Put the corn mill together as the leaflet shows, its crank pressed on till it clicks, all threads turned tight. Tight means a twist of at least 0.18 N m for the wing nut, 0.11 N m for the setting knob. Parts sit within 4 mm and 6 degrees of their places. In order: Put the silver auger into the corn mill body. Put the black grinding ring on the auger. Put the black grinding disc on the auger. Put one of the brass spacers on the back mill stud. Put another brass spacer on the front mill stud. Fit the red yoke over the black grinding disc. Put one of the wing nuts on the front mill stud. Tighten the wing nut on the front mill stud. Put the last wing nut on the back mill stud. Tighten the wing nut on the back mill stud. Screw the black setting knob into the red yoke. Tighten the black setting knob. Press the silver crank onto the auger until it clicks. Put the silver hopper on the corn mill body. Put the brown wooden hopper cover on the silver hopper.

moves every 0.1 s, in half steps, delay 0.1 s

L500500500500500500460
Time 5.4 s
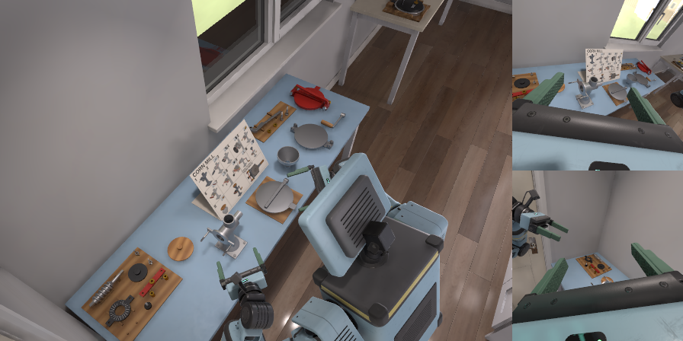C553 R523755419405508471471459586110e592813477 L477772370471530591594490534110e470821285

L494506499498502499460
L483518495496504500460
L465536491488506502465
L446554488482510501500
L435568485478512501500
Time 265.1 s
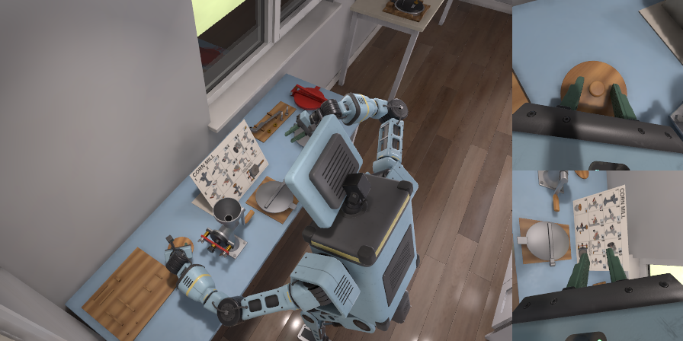C553 R527794516426567495435430528030e639779537 L403885435484571569597500523046e472838348

hold
hold
L500498500502500501460
L500498500500500500460
L500500500500500500463
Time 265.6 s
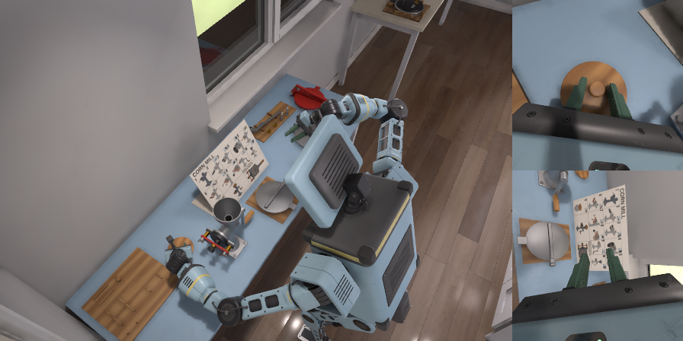C553 R527794516426567495435430528030e639779537 L403885435483570569597500524030e472838348

hold
hold
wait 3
L500492500
L500482500
L500460500
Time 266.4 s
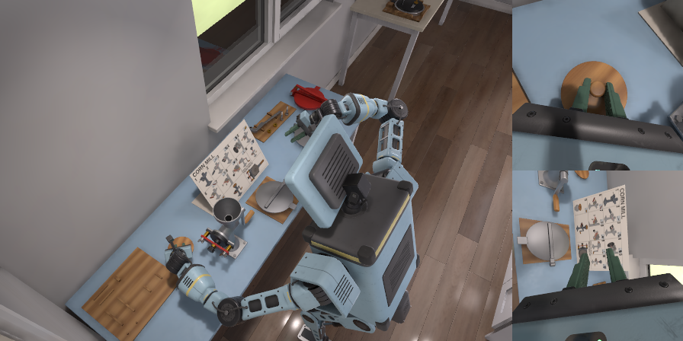C553 R527794516426567495435430528030e639779537 L403884435483570569597500524024e472838348

L500440500
L504420502498500499500
L506408501496500498500
L511400500494502499500
L515398500494502499500
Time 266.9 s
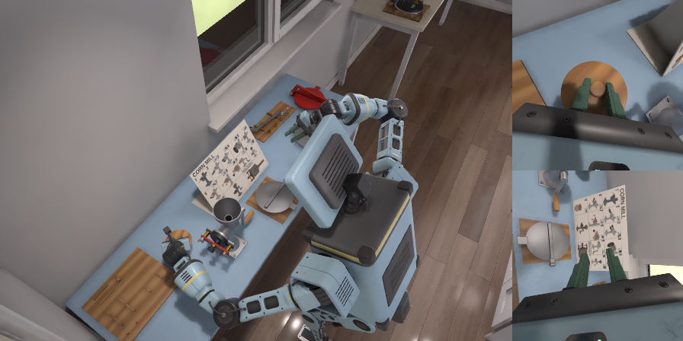C553 R527794516426567495435430528030e639779537 L404864435484572568597500523024e469832344

L519398497494504499500
L522398494494504499500
L527398494496504500500
L530400491496502500500
L535402489496502500500
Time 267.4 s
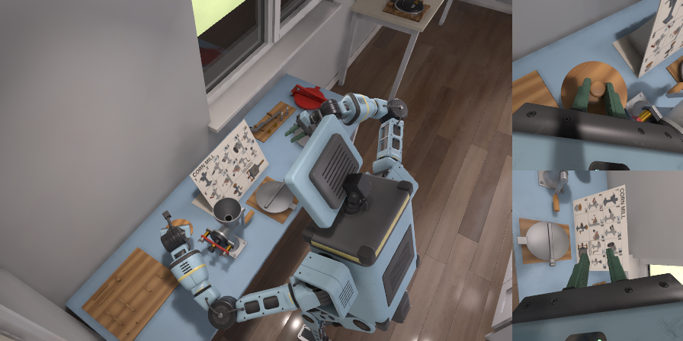C553 R527794516426567495435430528030e639779537 L410837434485576564598502520024e465820342

L540404487496504500500
L546408483498504499500
L554412482501504498500
L563420479501504498500
L573428477500506500500
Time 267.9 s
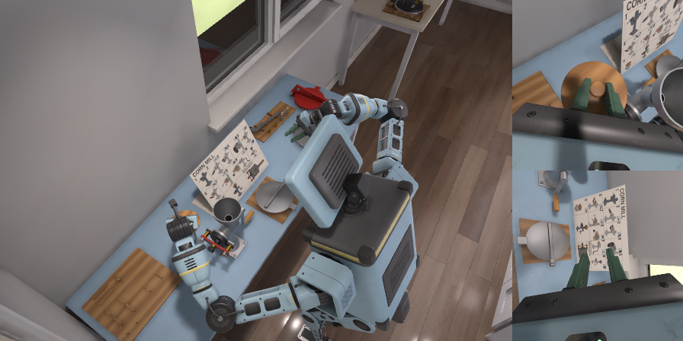C553 R527794516426567495435430528030e639779537 L423813429487577563598502517024e464810338

L580440476503506499500
L587454474505506498500
L594470473507504499500
L600488475510504498500
L598504479510506498500
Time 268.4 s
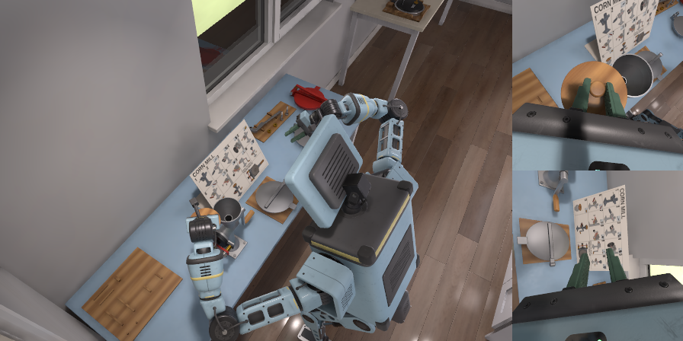C553 R527794516426567495435430528030e639779537 L446800422490574566599502514024e466806328

L590514482508506497500e528498440
L568516488508504497500
L544514493
L520508498503502499500
R500500500 L506502501
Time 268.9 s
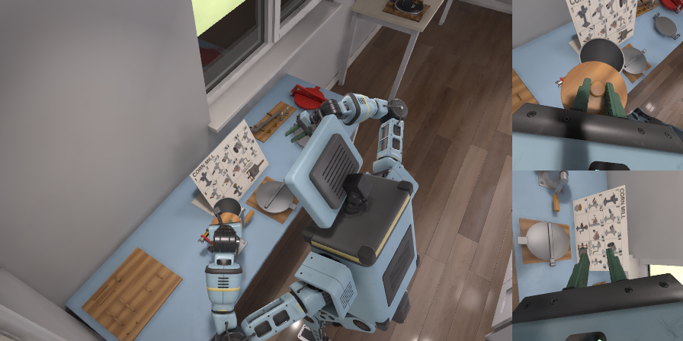C553 R527794516426567495435430528030e639779537 L465803418493571571599500511024e472806315

L500500500
hold
hold
L498500514
L497500533
L495500559
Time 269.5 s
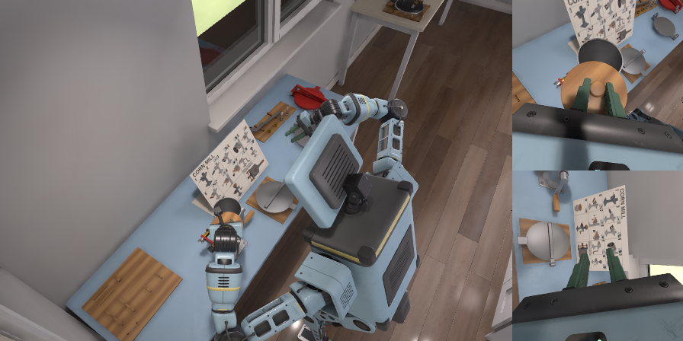C553 R527794516426567495435430528030e639779537 L465803420493570571599499510024e472806315

L494498576497500501500
L495502583
L495508578499498502500
L496516555
L497520532
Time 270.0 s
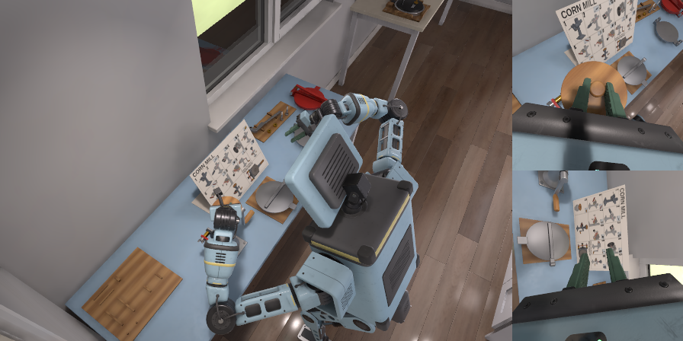C553 R527794516426567495435430528030e639779537 L463805439493571570599500511024e464809336

L499522513500500500500
L501520503
L503514499
L501510498
hold
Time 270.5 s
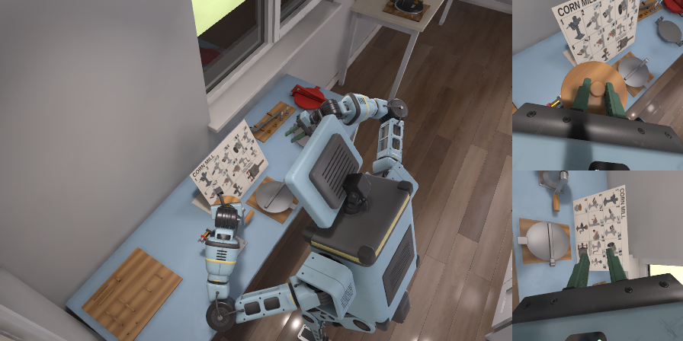C553 R527794516426567495435430528030e639779537 L463809442492571570599500511024e464812339

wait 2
L500500500
L500504500
hold
L500504500
hold
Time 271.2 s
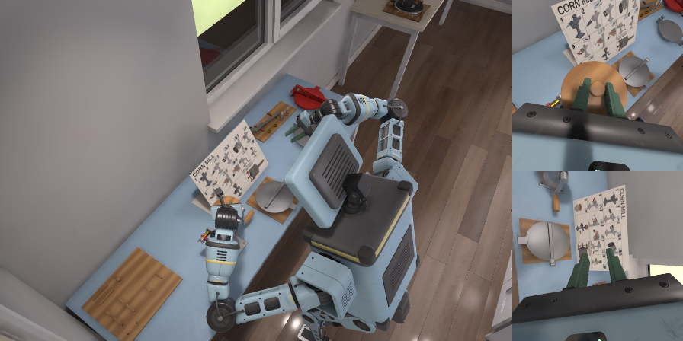C553 R527794516426567495435430528030e639779537 L463810442492571570599500511024e464812339

hold
hold
L500500500500500500522
hold
hold
hold
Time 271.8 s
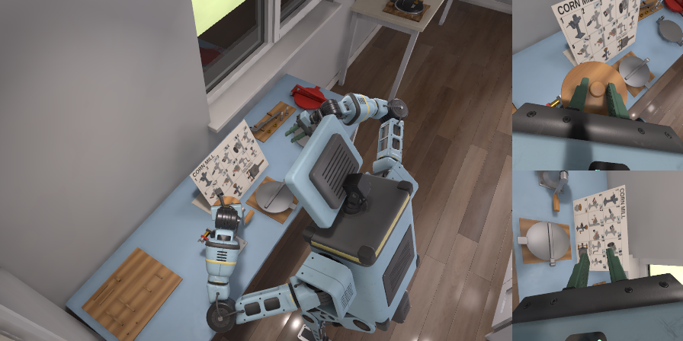C553 R527794516426567495435430528030e639779537 L463811442492571570599500511038e464812338

hold
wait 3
L500496496
L500490489
L502478479
L504466469
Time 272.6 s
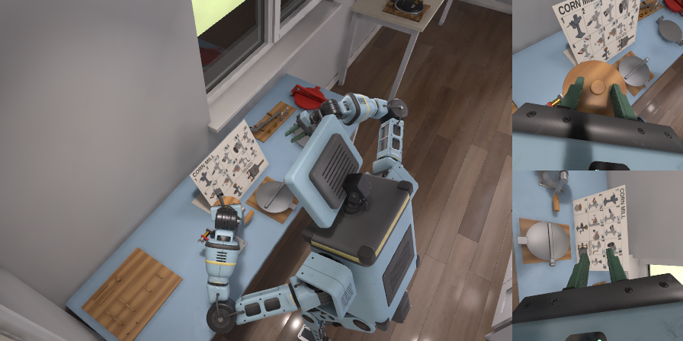C553 R527794516426567495435430528030e639779537 L463809440492571570599500511046e464812338

L505454463
L504448460
L502444464
L503448468
L503460477
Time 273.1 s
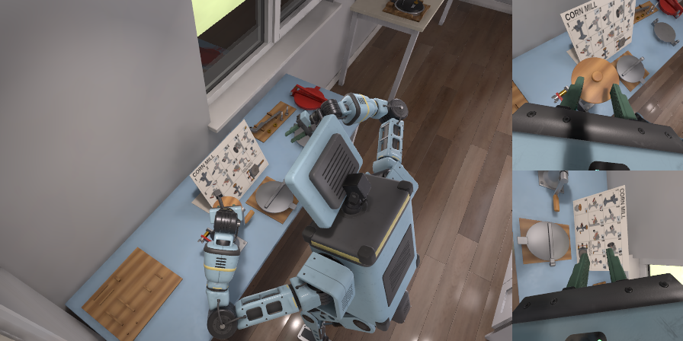C553 R527794516426567495435430528030e639779537 L464798432492571570599500511046e465806333

L502474486
L501486494
hold
hold
hold
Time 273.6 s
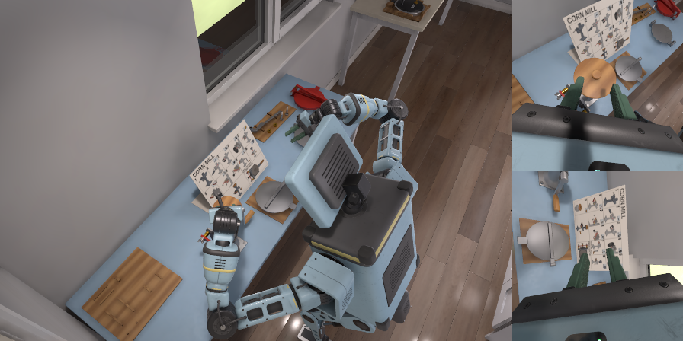C553 R527794516426567495435430528030e639779537 L464791428492571570599500511046e465803332

hold
hold
hold
hold
hold
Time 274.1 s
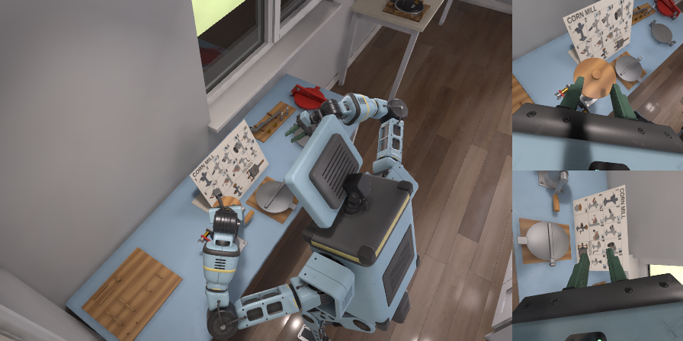C553 R527794516426567495435430528030e639779537 L464791428492571570599500511046e465803332

done
